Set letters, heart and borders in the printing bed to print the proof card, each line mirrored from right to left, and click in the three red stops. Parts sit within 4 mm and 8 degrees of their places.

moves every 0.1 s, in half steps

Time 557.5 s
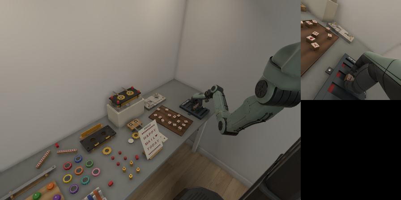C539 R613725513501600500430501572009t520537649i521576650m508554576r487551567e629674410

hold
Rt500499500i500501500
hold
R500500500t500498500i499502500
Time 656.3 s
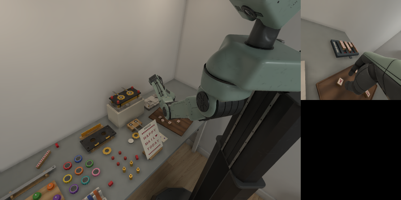C539 R551712502500600500599500489009t519536649i521576650m508553589r487548579e544654419

R501558513t500496500i499504500
R501562511498500500500
R500550506
R501532502
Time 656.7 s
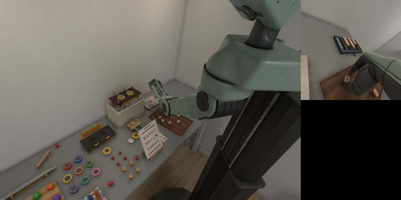C539 R551724505500600499599500489014t519532649i520579650m508553590r487548579e543650423

R500518498i500501500
R500508500
hold
hold
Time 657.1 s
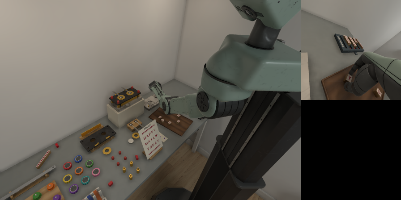C539 R551727505500600500599500489015t519532649i521579650m508553590r487548579e543649424

hold
hold
R500500500t500502500i500498500
R500500502502500500500t500505500i500495500
R500500502i500495500
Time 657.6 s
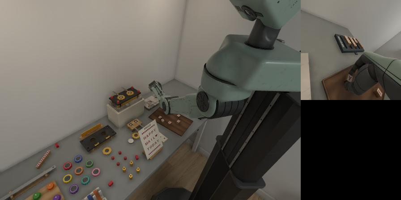C539 R551727505500600500599500489012t519534649i521577650m508553589r487548579e543649424

Rt500504500i500495500
Rt501502499i501497499
Rt501507498i501492497m500500498r500500498
Rt501512497i502487496m500500496r500500496
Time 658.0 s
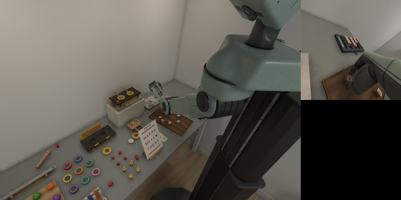C539 R551727505500600500599500489009t519535648i521575650m508553589r487548579e543649423

R500496500t501514496i502487496
R500474500m500500496r500500496
R502450500500498500500m500500496r500500497
R509426504498488501500m500500496r500500497
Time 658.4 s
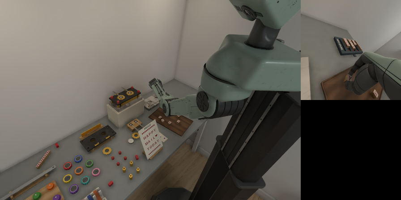C539 R551720505500600500600500491008t519536648i521574650m508553583r487548573e544651422

R518416509493478504500m500500496r500501497
R527432515490466508500
R536460519487454509500m500500497r500501497
R542482521485448511500m500500497
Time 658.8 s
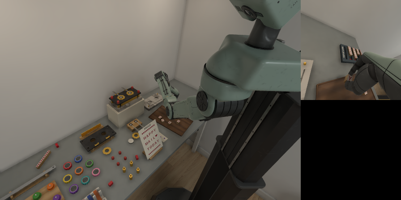C539 R557707509495599491598507520008t519536648i521574650m508553579r487550570e548655419

R542494523487444511500
R542500521489442510500m500501497r500502498
R543500519491442510500
R541500517491442512500
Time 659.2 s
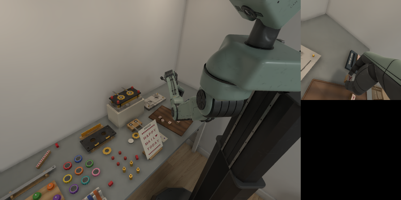C539 R567706512493598479579518558008t519536648i521574650m508554575r487551567e557657419

R541502517493442511500
R542502515495440511500
R540502512498440510500
R541502510500442510500
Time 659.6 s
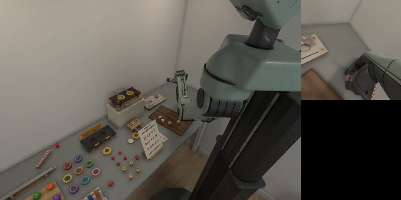C539 R576707515497596473544526586008t519536648i521574650m508554575r487552567e565657418

R539504510500442510500
R539502508500442508500
R540502506502444509500
R538502505504444509500t503513497
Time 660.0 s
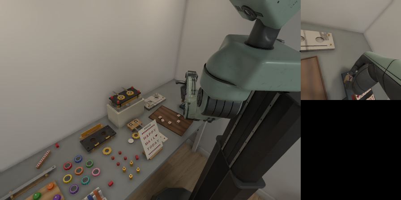C539 R585708517502596473502527596008t519536648i521574650m508554575r487552567e574656419

R536502503506444508500
R537502501508446508500
R538504497508446508500
R538504497511446507500
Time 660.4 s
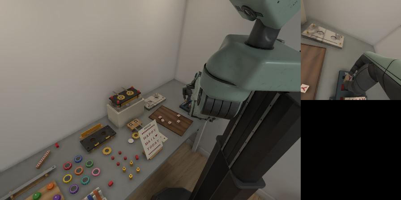C539 R593708518507598481460521589009t520536648i521574650m508554575r487552567e582653421

R536508497511446507500
R534514496511450507500
R530520495513456507500
R519536497509472504500
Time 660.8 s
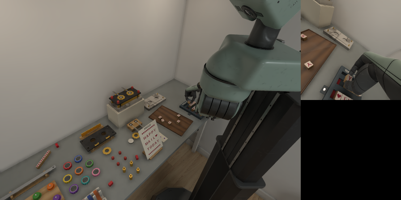C539 R599711517507599491433512573009t520536648i521574650m508554575r487552567e590648423

R509546498504488501500
R500532498
hold
hold
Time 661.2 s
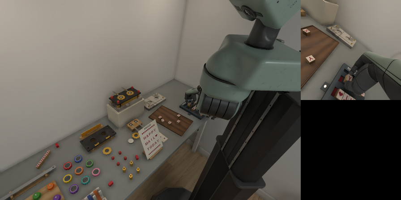C539 R600718517507599493429510569009t520536648i521574650m508554575r487552567e592646424

hold
hold
Rt501514496
hold
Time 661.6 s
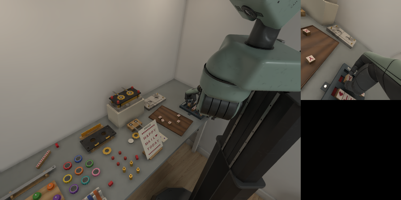C539 R600718517507599493429510569009t520536648i521574650m508554575r487552567e592646424

R500500500
R500502500
R500514500500502498500
R500528500503504497500
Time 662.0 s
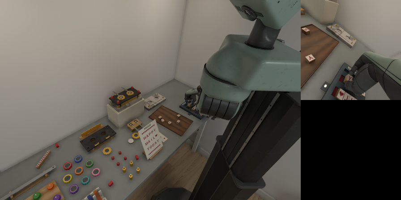C539 R600720517508599493430511570008t520536648i521574650m508554575r487552567e592646424

R498528500
R498514501
R497504503
hold
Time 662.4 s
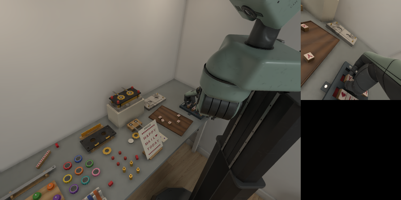C539 R600723518509599494430511571008t520536648i521574650m508554575r487552567e591647424

R500502500505500503500
R502504499510500509500
R505506497510500511500
R508506500508500508500
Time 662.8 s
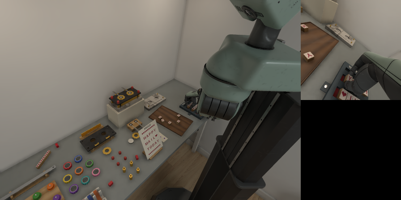C539 R600724518503600500430502571009t520536648i521574650m508554575r487552567e592648422

R506504500505500505500
hold
hold
hold
hold
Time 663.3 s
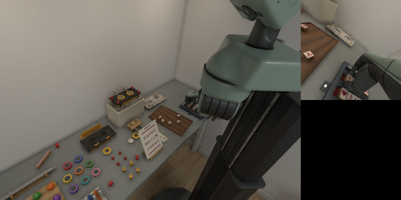C539 R601724518501600501430500571008t520536648i521574650m508554575r487552567e593649421

R500502500t501508498i501493498
Rt500501500i500499500
Rt500499500i500501500
hold
Rt500499500
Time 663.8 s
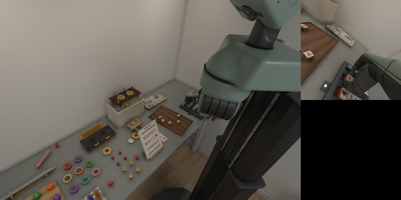C539 R601725518501600501430500571011t520535649i521576650m508554575r487552567e593648421

Rt500499500i500501500
Rt500498500i500502500
Rt500498500
R500500500t500499500i499502500m500499503r500499503
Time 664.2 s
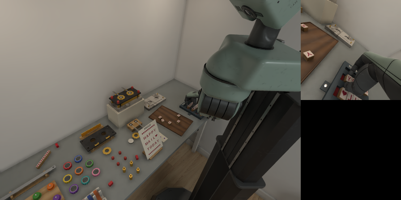C539 R601725518501600501430500571014t520533649i521578650m508554575r487551567e593648421

Ri499502500m500499506r500498506
R500496500m500499506
R500474500m500499506r500499505
R497450497m500500506r500499505
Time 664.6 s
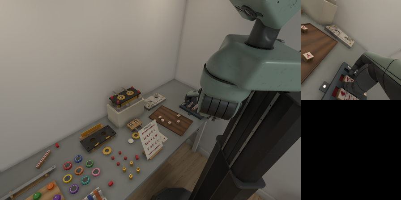C539 R601723518501600501430500571014t520533649i520580650m508552582r487549574e593649421

R486434488499504504500m500500506r500499505
R474430479496508507500m500500503
R461440467493510511500m500500503r500500502
R442466452492516515500
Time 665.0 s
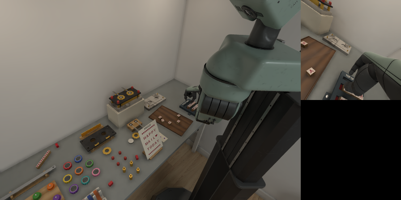C539 R594707512496600499435498576014t520533649i520580650m508552588r487548579e590656415

R427488438489520518500r500500501
R416500425487524519500
R405508418486528521500
R402514414488530524500
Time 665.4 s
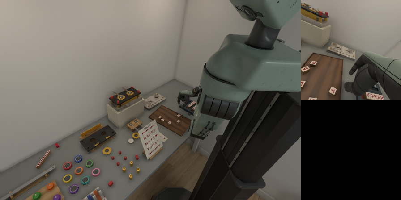C539 R577707498483598493449497586014t520533649i520580650m508552589r487548580e580670398

R402514414488528524500
R405516416486528521500
R410518422487526519500
R429520437490520516500
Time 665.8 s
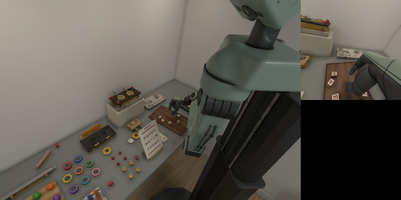C539 R554711478465593491471499596014t520533649i520580650m508552589r487548580e570679377

R451518457493514511500
R476512480494508507500
R493506494497502503500
hold
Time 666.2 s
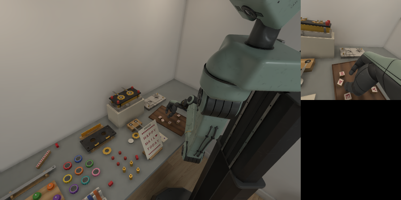C539 R549713474461591490476500597014t520533649i520580650m508552589r487548580e568681369

R500500500
hold
hold
hold
hold
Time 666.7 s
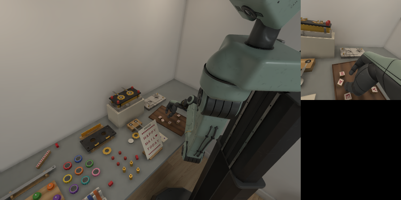C539 R549713474461591490475500597014t520533649i520580650m508552589r487548580e568681369

R479528495
R459556490
R464562489
R477550494
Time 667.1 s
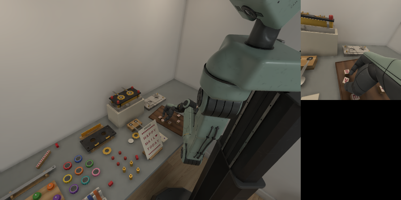C539 R543722472461591489475501597014t520533649i520580650m508552589r487548580e566682366

R490536498
R498520500
R500508500
R500502500
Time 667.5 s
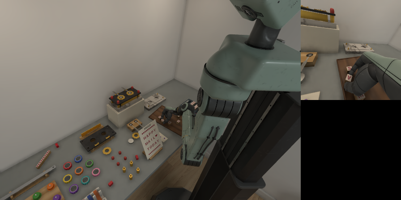C539 R541727472461591490475500597014t520533649i520580650m508552589r487548580e566682365

hold
hold
hold
Rt500503500i500497500
R500502500t500505500i501495500
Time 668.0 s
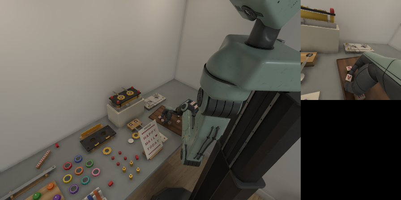C539 R542727472461591490475500597012t520534649i520578650m508552589r487548580e566682365

Ri501495500
Rt500504500i501495500
Rt500502499i500497499
Rt501508498i501492498m500500497r500500497
Rt501513496i502487496m500500496r500500496
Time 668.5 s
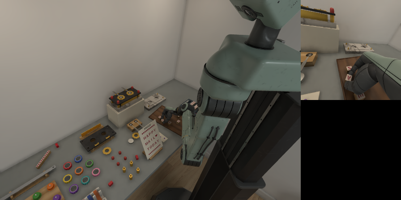C539 R542727472461591490475500597008t520536649i521575650m508552588r487548579e566682365

R500496500t501513496m500500496
R500474498t501514496i502486496m500500496r500500497
R502448500500502500500m500500496r500500497
R509420504500510500500m500500496r500500497
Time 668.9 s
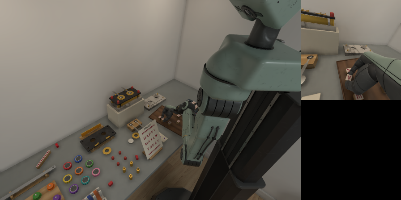C539 R542722472461591490476500597007t520537648i521575650m508552583r487548574e566682365

R520404511497520497500m500500496r500501497
R538418522491534496500m500500496r500501497
R552444532487548493500
R558470533486554490500m500501497r500501497
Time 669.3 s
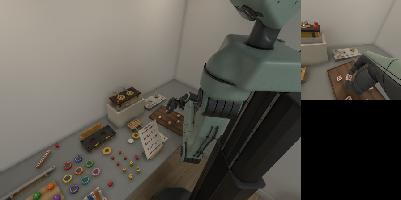C539 R550705477462592495501506600007t520537648i521575650m508552578r487549570e566681369

R558486533488556491500
R556496533488556491500
R556500533490556491500t502513497m500501499r500502499
R556502531490556491500
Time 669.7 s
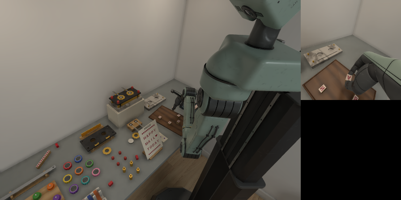C539 R562703484467594502543513590008t520537648i521575650m508554576r487551568e566680375

R557504529492556490500
R557504529495556488500
R555504526495558488500
R556504524497558489500
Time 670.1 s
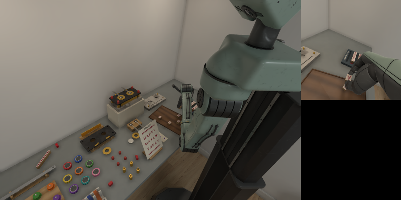C539 R575703490475596510577513563008t520537648i521575650m508554575r487552568e566678383

R554506524497556489500
R554506524499556489500
R554506524501558488500
R555506520501556488500
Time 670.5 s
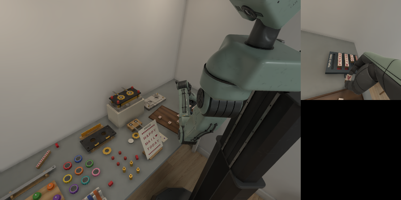C539 R588704496488598517597507524008t520537648i521575650m508554575r487552568e565674393

R553506519503556486500
R553506519503556486500
R551508517505556487500
R554508516508556485500
